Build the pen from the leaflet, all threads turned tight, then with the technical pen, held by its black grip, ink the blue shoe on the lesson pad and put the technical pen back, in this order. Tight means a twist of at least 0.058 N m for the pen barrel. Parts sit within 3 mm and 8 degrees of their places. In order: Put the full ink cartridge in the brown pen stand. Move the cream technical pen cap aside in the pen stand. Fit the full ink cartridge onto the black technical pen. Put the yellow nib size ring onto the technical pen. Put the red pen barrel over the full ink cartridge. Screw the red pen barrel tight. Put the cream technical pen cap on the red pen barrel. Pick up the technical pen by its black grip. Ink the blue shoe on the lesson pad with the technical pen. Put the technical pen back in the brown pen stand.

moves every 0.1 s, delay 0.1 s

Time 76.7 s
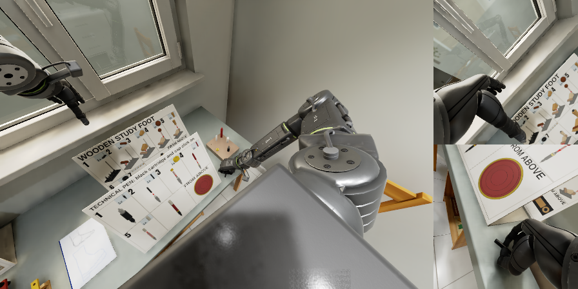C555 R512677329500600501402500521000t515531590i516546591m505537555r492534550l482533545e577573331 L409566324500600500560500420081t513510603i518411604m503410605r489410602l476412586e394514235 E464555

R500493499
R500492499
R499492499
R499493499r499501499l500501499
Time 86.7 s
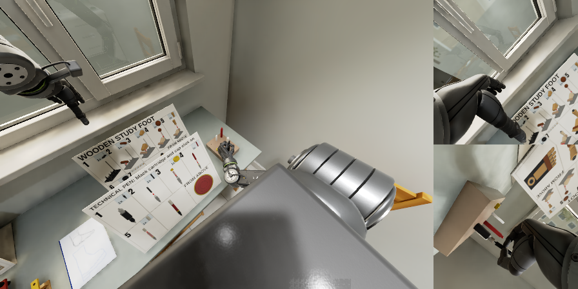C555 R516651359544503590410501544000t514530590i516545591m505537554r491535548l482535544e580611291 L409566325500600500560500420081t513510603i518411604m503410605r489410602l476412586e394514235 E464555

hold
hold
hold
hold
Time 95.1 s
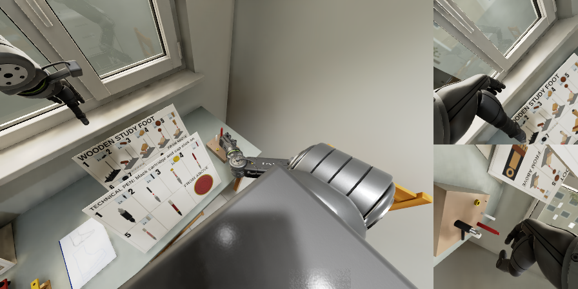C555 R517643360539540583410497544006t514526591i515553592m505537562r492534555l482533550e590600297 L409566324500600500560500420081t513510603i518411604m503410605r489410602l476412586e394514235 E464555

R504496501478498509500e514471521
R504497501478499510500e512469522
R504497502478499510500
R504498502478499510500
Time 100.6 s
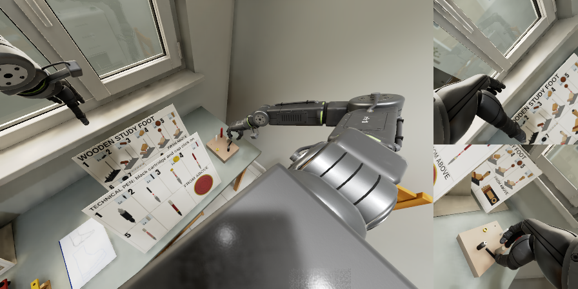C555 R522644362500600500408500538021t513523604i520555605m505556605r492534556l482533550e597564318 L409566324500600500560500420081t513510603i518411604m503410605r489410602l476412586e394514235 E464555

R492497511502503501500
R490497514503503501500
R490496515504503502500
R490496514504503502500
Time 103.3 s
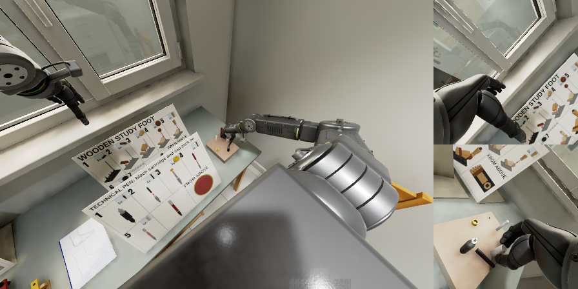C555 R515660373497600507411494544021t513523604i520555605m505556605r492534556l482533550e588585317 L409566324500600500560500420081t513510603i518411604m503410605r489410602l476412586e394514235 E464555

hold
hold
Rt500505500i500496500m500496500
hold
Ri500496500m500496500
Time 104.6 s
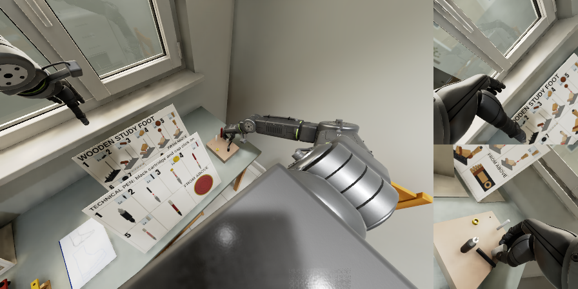C555 R515660373497600507411494544008t513529604i520551605m505547605r492534555l482533550e588585316 L409566324500600500560500420081t513510603i518411604m503410605r489410602l476412586e394514235 E464555

Rt500506498i499495498m500497498r500500497l501500498
Rt500507498l501500498
Rt501508498i499495499m500497498r500500498
Rt501509498i499495499r500500498l500500498
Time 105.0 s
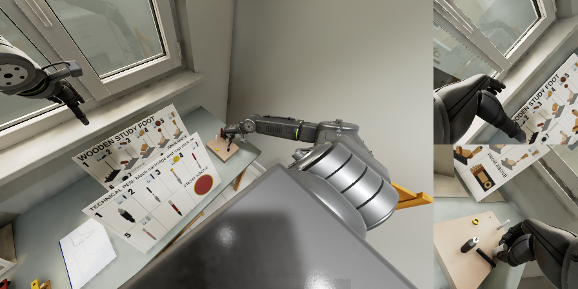C555 R515660373497600507411494544007t512529604i520550605m505547604r492533552l483533547e588585317 L409566324500600500560500420081t513510603i518411604m503410605r489410602l476412586e394514235 E464555

Rr500500498l500500498
R500496499t502509497i499494498r500500498
R500490499r500500498l500501498
R499481497r500501498
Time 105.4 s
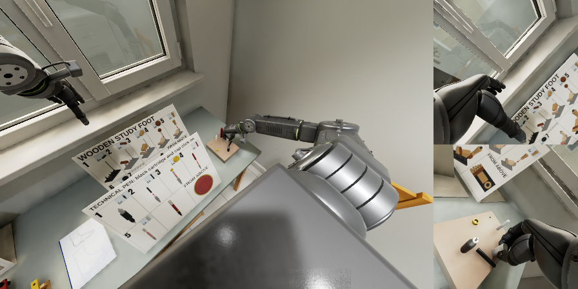C555 R515659373497600507411494544007t513529604i520550606m505547604r492533550l482533545e588584317 L409566324500600500560500420081t513510603i518411604m503410605r489410602l476412586e394514235 E464555

R498473494t501510497
R491471490r500501499l500501499
R481475486t502510497i498493498m500497499r500501499
R471483483t502511496i498492497m500496498
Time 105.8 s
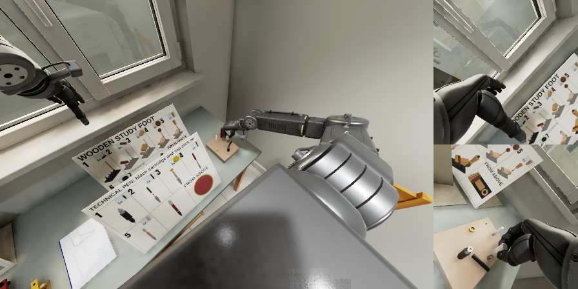C555 R513651370497600507411494544006t512530604i520550606m505547604r492535548l482534543e590580317 L409566324500600500560500420081t513510603i518411604m503410605r489410602l476412586e394514235 E464555

R465491482l500501499
R463497486r499501499
R464502494
R467507501
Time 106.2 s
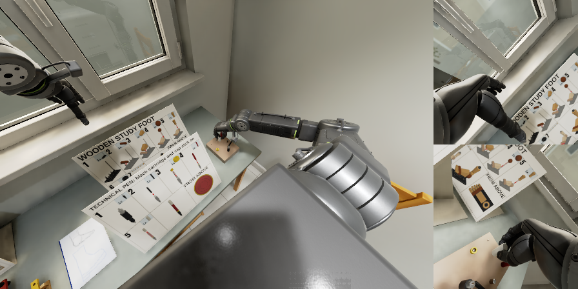C555 R501649366497600507411494544006t513529604i520550605m506547604r491536547l482535543e585587317 L409566324500600500560500420081t513510603i518411604m503410605r489410602l476412586e394514235 E464555

R471511505
R478515505
R488518503
R495517500
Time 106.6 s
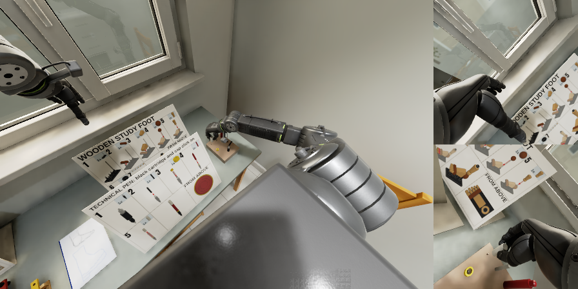C555 R492654368497600506411495544006t513529604i520550605m506547604r491536547l482535542e577594318 L409566324500600500560500420081t513510603i518411604m503410605r489410602l476412586e394514235 E464555

hold
R500504498
Rm499497499r500501500
hold
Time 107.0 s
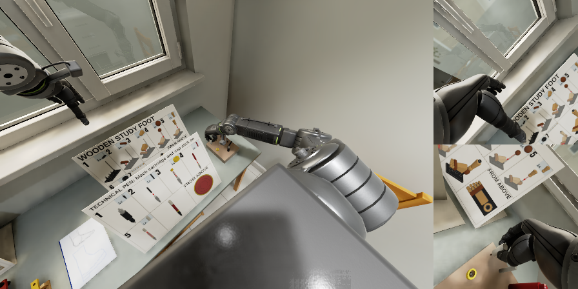C555 R492657368497600507411494544006t513529604i520550605m505547604r491536547l482535542e576596318 L409566324500600500560500420081t513510603i518411604m503410605r489410602l476412586e394514235 E464555

hold
hold
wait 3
R501502500495500501500
R501504502491500501500
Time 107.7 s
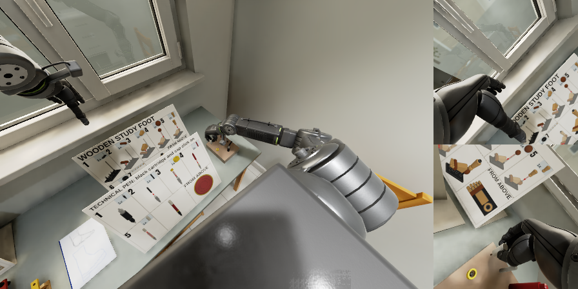C555 R492657368497600506411495544006t512530604i520550605m505547604r491536547l482535542e576595318 L409566324500600500560500420081t513510603i518411604m503410605r489410602l476412586e394514235 E464555

R501505502491500501500
R501504501494500501500
R501503499
R500503499
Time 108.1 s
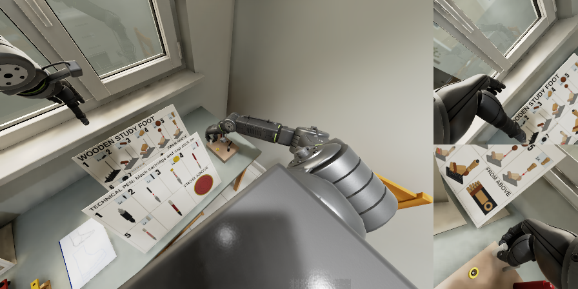C555 R493659368495600497411497545006t512530604i520550605m505547604r491536547l482535542e574595319 L409566324500600500560500420081t513510603i518411604m503410605r489410602l476412586e394514235 E464555

R500504498
R500504499
hold
hold
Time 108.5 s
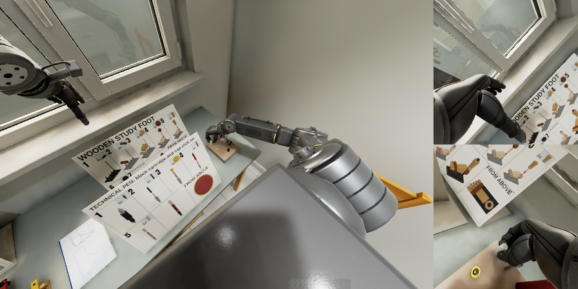C555 R493661368495600497411497545006t512530604i520550605m505547604r491536547l482535542e574596319 L409566324500600500560500420081t513510603i518411604m503410605r489410602l476412586e394514235 E464555

hold
Rt502508498i499493498m500499500
Rt501503499i500498499
Rt500499500i500501500m500501500
Rt500499500
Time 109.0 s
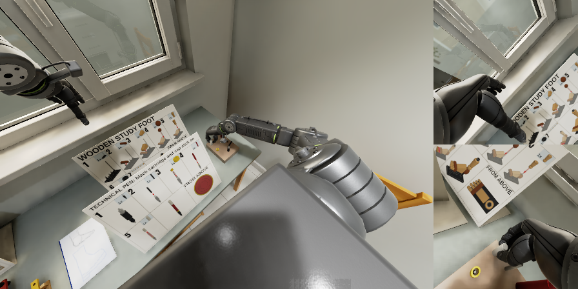C555 R493661368495600497411497545007t512529604i520550605m505547605r491536547l482535542e574596319 L409566324500600500560500420081t513510603i518411604m503410605r489410602l476412586e394514235 E464555

Rt500499500i500502500m500502500
Rt500498500i500503500m500503500
Rt500494500i500506500m500507500r500499501l500499501
Rt500495500i500504500m500507500r500500503
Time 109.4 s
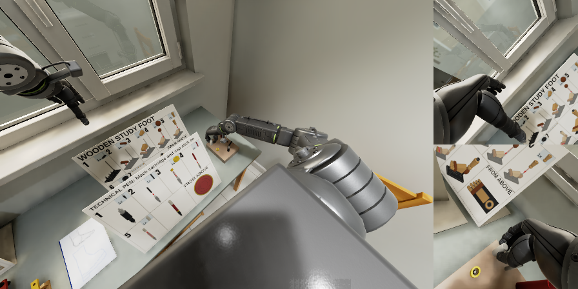C555 R493661368495600497411497545012t512526604i520553605m505550605r491536547l482535542e574596319 L409566324500600500560500420081t513510603i518411604m503410605r489410602l476412586e394514235 E464555

Rr500499504l500499503
Rm501503501l501498504
Rr500498504l501499505
Rr500499504
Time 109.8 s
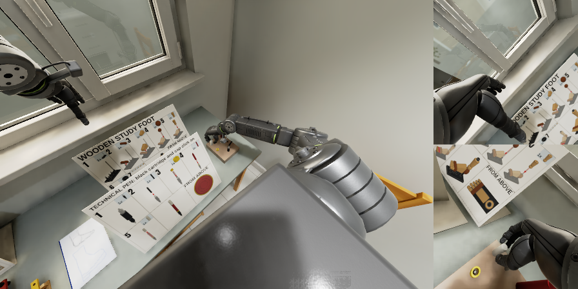C555 R493661368495600497411497545021t512522604i520556605m505556605r491535551l482533546e574596319 L409566324500600500560500420081t513510603i518411604m503410605r489410602l476412586e394514235 E464555

Rr500499503
Rl500500502
Rr500500501
R500498499
R500495499
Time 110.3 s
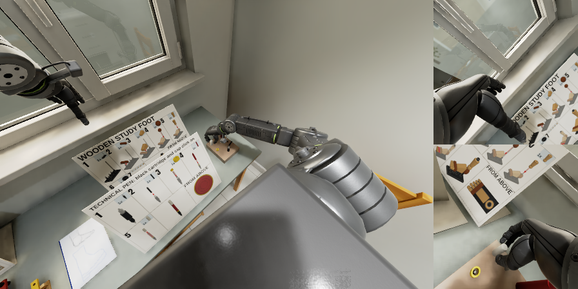C555 R493661368495600497411497545022t512522604i520556605m506557606r491534555l482533550e574596319 L409566324500600500560500420081t513510603i518411604m503410605r489410602l476412586e394514235 E464555

R500490499
R500485498
R500477498
R503472498
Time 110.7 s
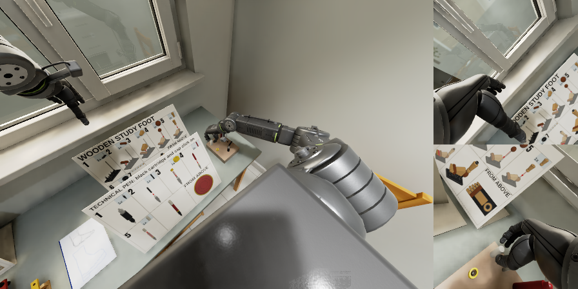C555 R493656368495600497411497545022t512522604i520556605m506557606r491534555l482533550e575594319 L409566324500600500560500420081t513510603i518411604m503410605r489410602l476412586e394514235 E464555

R513473496501501499500
R525478493501503498500
R535485491502505497500
R540490491502506496500
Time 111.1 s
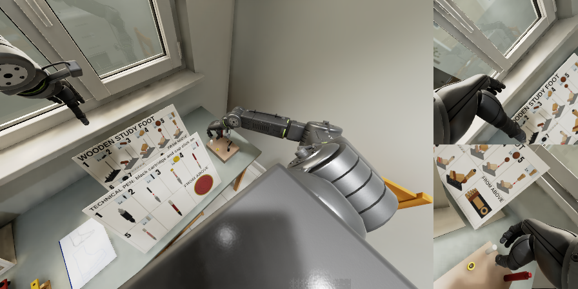C555 R500648367497600499412498547022t512522604i520556605m506557606r491534555l482533550e583587319 L409566324500600500560500420081t513510603i518411604m503410605r489410602l476412586e394514235 E464555

R541497495
R539502500
R535505504
R529505505
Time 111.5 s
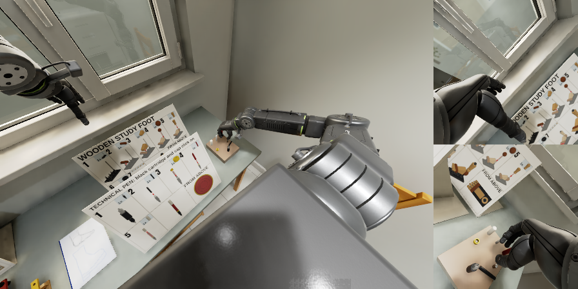C555 R513648367500600500414500551022t512522604i520556605m506557606r491534555l482533550e592578317 L409566324500600500560500420081t513510603i518411604m503410605r489410602l476412586e394514235 E464555

R519503503
hold
hold
hold
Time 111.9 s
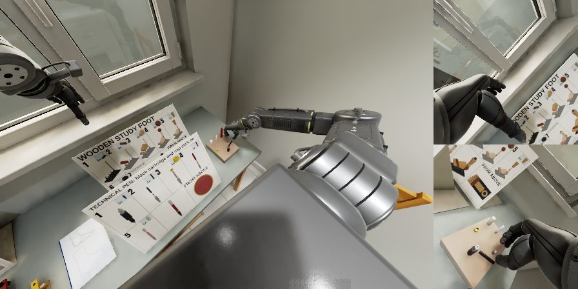C555 R518649368500600500414500551022t512522604i520556605m506557606r491534555l482533550e593575317 L409566324500600500560500420081t513510603i518411604m503410605r489410602l476412586e394514235 E464555

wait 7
R500500498
hold
hold
hold
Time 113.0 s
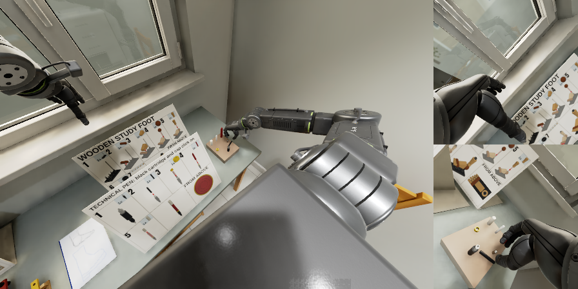C555 R518650368500600500414500551022t512522604i520556605m506557606r491534555l482533550e593575317 L409566324500600500560500420081t513510603i518411604m503410605r489410602l476412586e394514235 E464555

hold
Rt500496501i499505501m499497498
Rt500487502i498516502m499486488
Rt500476501i496525501m499482474
Rt501473498i496526497m500485466
Rt501480497i495516496m501494472
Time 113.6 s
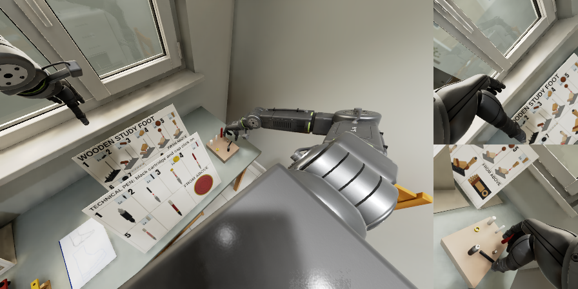C555 R518650368500600500414500551047t512500606i517582606m504538579r491534555l482533550e593575317 L409566324500600500560500420081t513510603i518411604m503410605r489410602l476412586e394514235 E464555

Rm501498486
Rm500499495
Rm500500497
Rt500502500i499498500
Rt500508501i499492496
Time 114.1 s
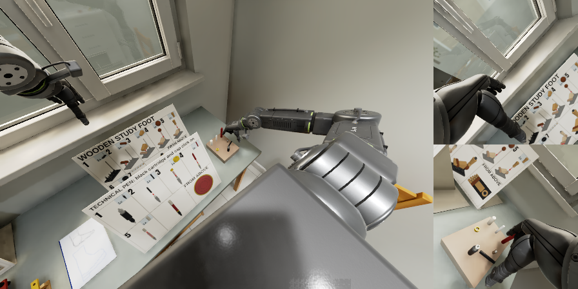C555 R518650368500600500414500551059t513490603i513585605m505536563r491534555l482533550e593575317 L409566324500600500560500420081t513510603i518411604m503410605r489410602l476412586e394514235 E464555

Rt500510498i500489491
Rt500512492i500491488
Rt500512487i501492489
Rt500510489i501490494
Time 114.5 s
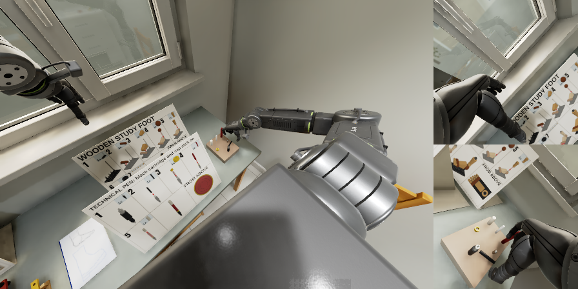C555 R518650368500600500414500551038t513503599i513571596m505536563r491534555l482533550e593575317 L409566324500600500560500420081t513510603i518411604m503410605r489410602l476412586e394514235 E464555

Rt500511493i501490497
Rt501510498i501490500
Rt501512499i500495500
Rt501509500i500495500
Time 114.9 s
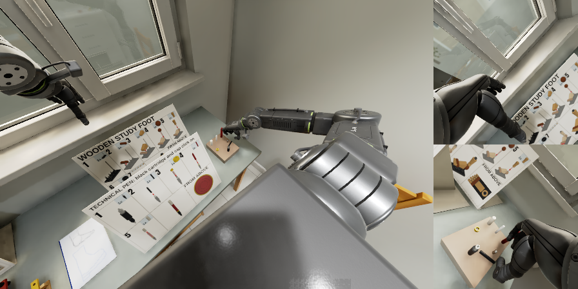C555 R518650368500600500414500551019t514517591i514559592m505536563r491534555l482533550e593575317 L409566324500600500560500420081t513510603i518411604m503410605r489410602l476412586e394514235 E464555

Ri500496500
Rt500501500i500499499
Rt500497499i501495498m500500499r500500499l500500499
Rt500497500i500498500m500501500r500499500l501500500
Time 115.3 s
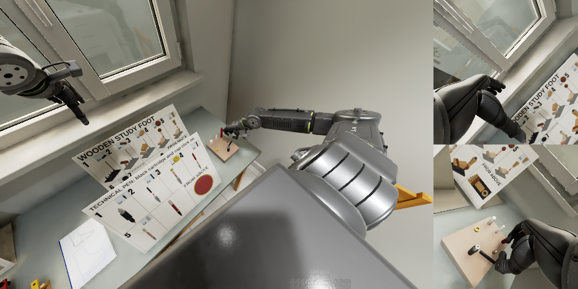C555 R518650368500600500414500551010t514523591i514556591m505536562r491534555l482533550e593575317 L409566324500600500560500420081t513510603i518411604m503410605r489410602l476412586e394514235 E464555

Rt500501500i500500501
Rt500503500i500499500m500500499r501500500
Rt500501500i500500501m500499500r500501500
Rt500501500i500499500
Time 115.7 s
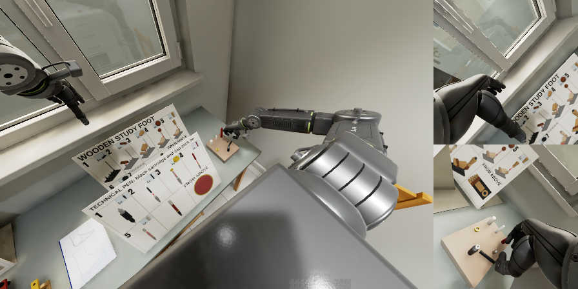C555 R518650368500600500414500551009t514524590i515553591m505536562r492534555l483533550e593575317 L409566324500600500560500420081t513510603i518411604m503410605r489410602l476412586e394514235 E464555

Rt500503499i500497499m500500499r500500499l500500499
Rt500502500i500500499m500501500r500500501l499500500
Rt500501500i500501500
Rm500500501r500500501
Rl501500500
hold
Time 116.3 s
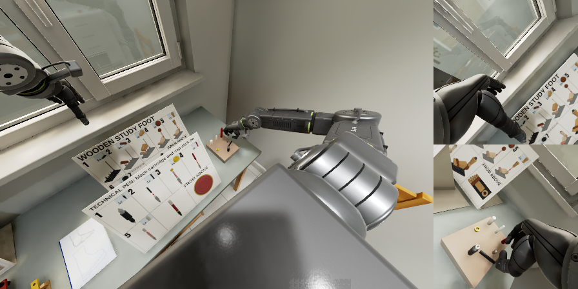C555 R518650368500600500414500551007t514525590i515554591m505536562r492534556l482533550e593575317 L409566324500600500560500420081t513510603i518411604m503410605r489410602l476412586e394514235 E464555

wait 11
R499504498
R499509498
R499514498
R500515498
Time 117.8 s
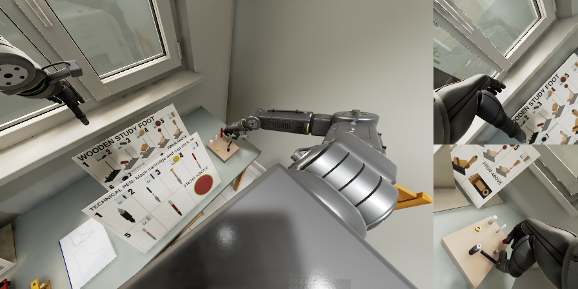C555 R518652367500600500414500551007t514525590i515554591m505536562r492534556l482533550e593577317 L409566324500600500560500420081t513510603i518411604m503410605r489410602l476412586e394514235 E464555

R500515498
R500515498501501500500
R499515498
R499515498
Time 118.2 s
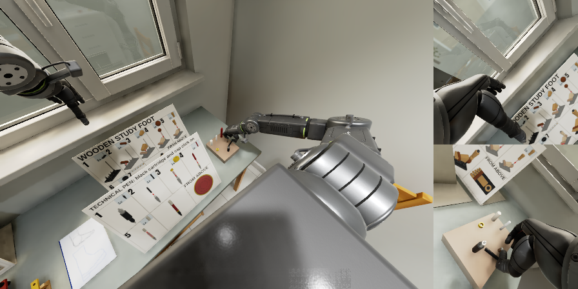C555 R518658367500600500414500551007t514525590i515554591m505536562r492534556l482533550e591581316 L409566324500600500560500420081t513510603i518411604m503410605r489410602l476412586e394514235 E464555

R499515498
R500513499
R500509499
hold
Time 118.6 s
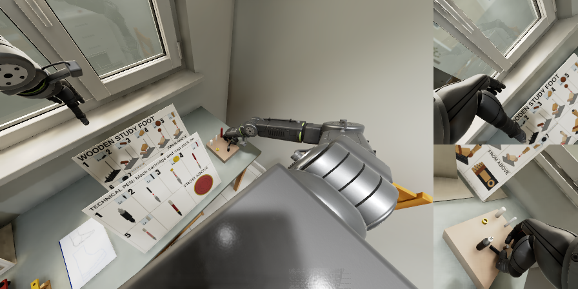C555 R518663367500600500414500551007t514525590i515554591m505536562r492534556l482533550e590584315 L409566324500600500560500420081t513510603i518411604m503410605r489410602l476412586e394514235 E464555

hold
hold
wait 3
R500503498
R500508498
